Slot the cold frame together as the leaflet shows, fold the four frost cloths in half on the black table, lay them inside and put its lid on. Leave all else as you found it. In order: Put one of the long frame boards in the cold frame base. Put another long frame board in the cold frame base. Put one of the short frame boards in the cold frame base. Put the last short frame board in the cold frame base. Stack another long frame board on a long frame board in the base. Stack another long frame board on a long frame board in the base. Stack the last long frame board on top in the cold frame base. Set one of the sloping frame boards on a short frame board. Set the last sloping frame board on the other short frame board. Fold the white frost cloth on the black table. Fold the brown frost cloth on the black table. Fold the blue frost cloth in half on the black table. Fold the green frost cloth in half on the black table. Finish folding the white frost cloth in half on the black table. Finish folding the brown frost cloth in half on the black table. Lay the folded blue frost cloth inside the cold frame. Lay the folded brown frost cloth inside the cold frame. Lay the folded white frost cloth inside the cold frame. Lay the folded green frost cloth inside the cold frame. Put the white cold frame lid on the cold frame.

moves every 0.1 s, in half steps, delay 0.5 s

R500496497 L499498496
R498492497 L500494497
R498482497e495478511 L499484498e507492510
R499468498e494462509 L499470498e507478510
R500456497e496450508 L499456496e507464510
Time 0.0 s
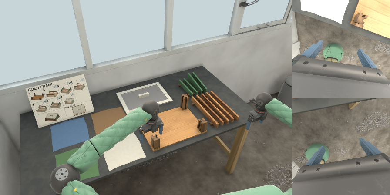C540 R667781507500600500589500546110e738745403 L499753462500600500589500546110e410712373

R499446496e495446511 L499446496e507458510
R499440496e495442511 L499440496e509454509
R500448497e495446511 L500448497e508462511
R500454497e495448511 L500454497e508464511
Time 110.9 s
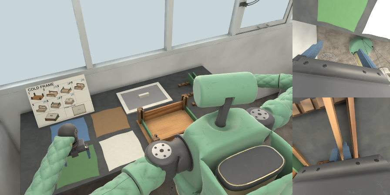C540 R632792581500600500592500538011e731702509 L402756428501600500592500538110e401698301

R440476447498468501500
R433496442499464498500
R432496440500464500500
R432498440500464500500
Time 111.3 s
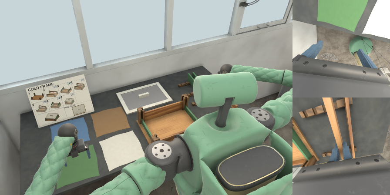C540 R630771579500600500591500541011e732699507 L402756428500600500592500538110e401698301

R431498439498462501500
R433498442498464501500
R432498440498464501500
R433498442500464500500
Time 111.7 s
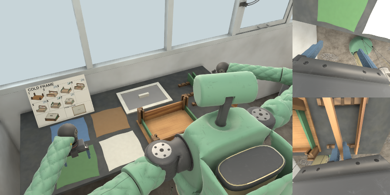C540 R617766569501600500579499561011e728698512 L402756428501600500592500538110e401697302

R432498440500464500500
R432498440500464500500
R435498441498464501500
R435498441498464501500e435468554 Le493502507
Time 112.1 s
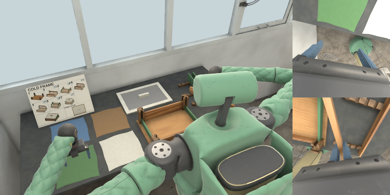C540 R603766557501600500560500580011e721699521 L402756428501600500592500538110e401697302

R435498441498464501500e428462557
R433494442501464502500
R432498440500464500500
R432496440500462500500
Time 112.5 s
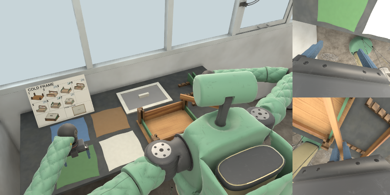C540 R588766545501600500537499593011e711700531 L402756428501600500592500538110e401697301

R436500442498464501500
R435500441498464501500e408500550
R434498439498464501500e399494548
R435498441501464502500e398498544
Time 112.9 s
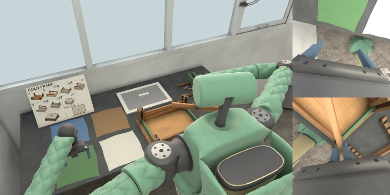C540 R574766533501600500512500599011e696695543 L402756428501600500592500538110e401698301

R437504444501464502500e400500540
R454524457500472500500e421514530
R469540471498482501500
R487556485498492501500
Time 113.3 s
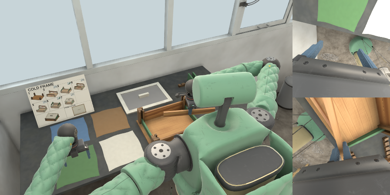C540 R561767523501600500489500599011e683695550 L402756428501600500592500538110e401699301

R499552496
R503542498
R503530498
R502514499
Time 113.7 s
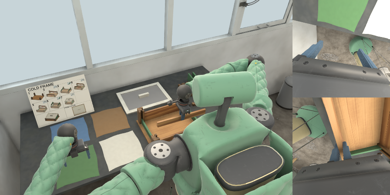C540 R547770512501600500464500593011e661697559 L402756428501600500592499538110e401698301

hold
hold
hold
hold
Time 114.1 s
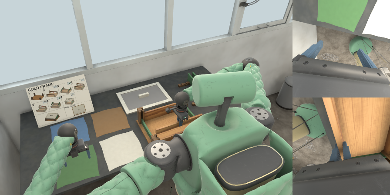C540 R546780510501600500462501592011e660703560 L402756428501600500592500538110e401698301

hold
hold
R503498500
hold
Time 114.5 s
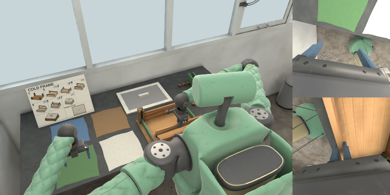C540 R546782511501600500462500592011e660704560 L402756428501600500592500538110e401698301

hold
hold
R504500499
R506504498
R506506498
R503504498
R502502499
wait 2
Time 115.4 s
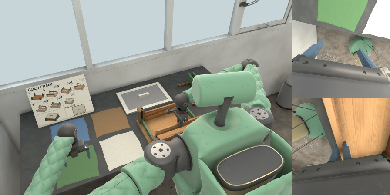C540 R547782511501600500462500592011e660704560 L402756428501600500592499538110e401698301

hold
R503502500
R503506500
R503510498
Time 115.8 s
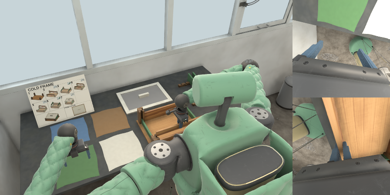C540 R547784511501600500462500593011e660705560 L402756428501600500592499538110e401698301

R503508498
R503510498
R502508499
hold
hold
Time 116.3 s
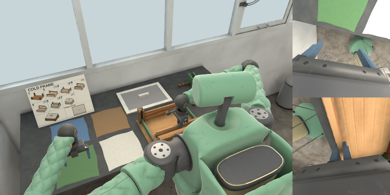C540 R547785511500600500462500592012e660706559 L402756428501600500592500538110e401698301

hold
R502510499
R502520499e492508503
R503528500
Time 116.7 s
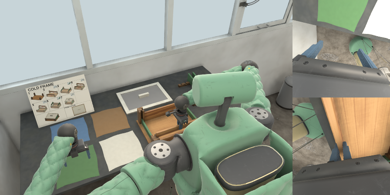C540 R547787511501600500462501592011e660707559 L402756428501600500592499538110e401698301

R503530500
R503526498
R503522498
R503516500
R503512500
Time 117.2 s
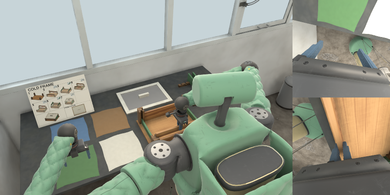C540 R547790511500600500462500592011e660708560 L402756428501600500592500538110e401699301

R502506499
hold
hold
R502500499500498500518
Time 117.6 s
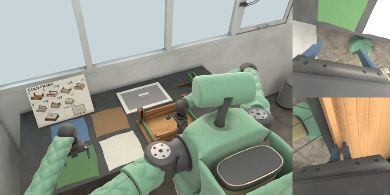C540 R547795511500600500462500592011e659711559 L402756428501600500592500538110e401699301

hold
hold
hold
hold
R504496499
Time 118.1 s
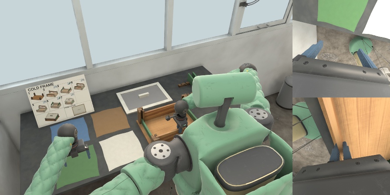C540 R547796511501600500462500592011e659712560 L402756428501600500592500538110e401699301

hold
hold
R502498499
hold
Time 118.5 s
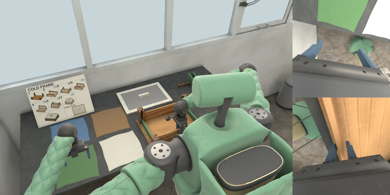C540 R547796511501600500461500592029e659712560 L402756428501600500592499538110e401699301

R502496499
R502484499
R502468499
R502446499
R504426499500502500500e507458503
R513412508500506500500e520446498
R528412519500512500500e542444490
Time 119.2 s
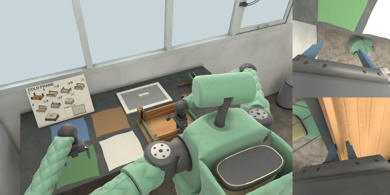C540 R547795511501600500461500592029e659711560 L402756428501600500592499538110e401699301

R551436537500524500500
R569470551500532500500
R581488560500536500500
R583496563500536500500
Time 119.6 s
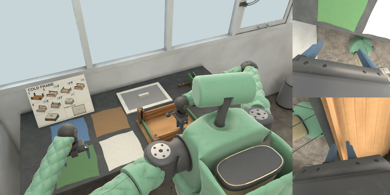C540 R547784511501600500462500593029e661703559 L402756428501600500592499538110e401698301

R579498561500536500500e596500448
R575498559500536500500e589496448
R578498560500538500500e583494445
R581498560502538499500
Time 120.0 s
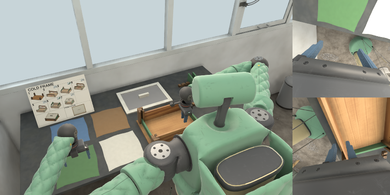C540 R558773519501600500479500598029e681698552 L402756428501600500592499538110e401698301

R581498560502536499500
R579498561500536500500
R579498561500536500500
R578498560502536499500
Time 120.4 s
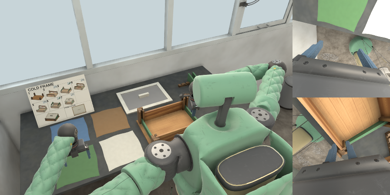C540 R574773532500600500505500600029e700698540 L402756428501600500592499538110e401698301

R579498561502538499500
R578498560500538500500
R577498558500536500500
R581498560502536499500e534496458 Le493502507
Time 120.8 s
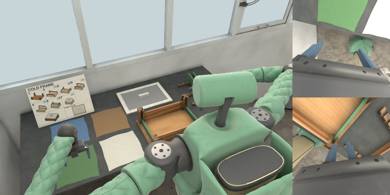C540 R590772545500600499531501595029e715699527 L402756428501600500592499538110e401698301

R579498561503536500500
R579496561503536500500
R578498560500536500500
R578498560500536500500
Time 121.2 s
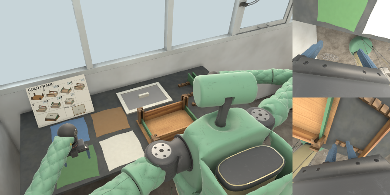C540 R606772557500600499556500583029e726699516 L402756428501600500592499538110e401698301

R579504561500538500500
R575514557502536499500
R562540544502528499500
R546568533502520499500
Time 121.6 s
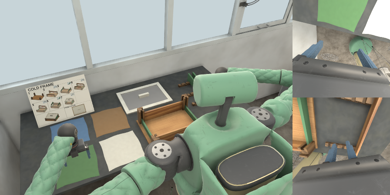C540 R623772570500600500575500566029e732699507 L402756428501600500592500538110e401698301

R525586517500512500500
R506588505
R502578499e486508522
R500560497
